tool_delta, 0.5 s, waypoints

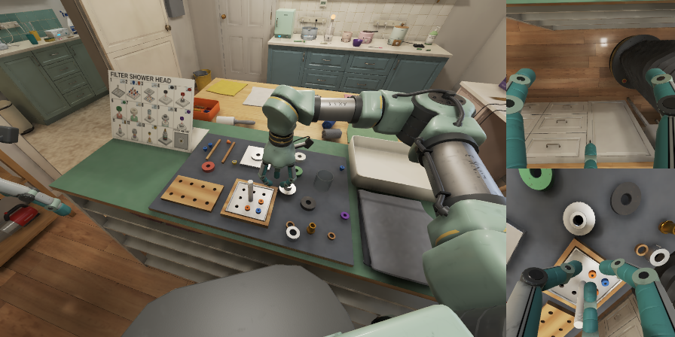R 72 440 393, 2 100 0, -15 0 -99, 26, tips 0 -21 147, 19 10 146, -18 10 147. L -421 294 174, 0 100 0, 98 0 22, 142, tips 0 82 147, 71 -41 147, -71 -41 147. Base. Head -13 45. Camera 555, 0 70 71, 100 0 0

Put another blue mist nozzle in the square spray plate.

R610422505500509534501t500500500i500500500m500500500 L500501500500500500500 B500500500
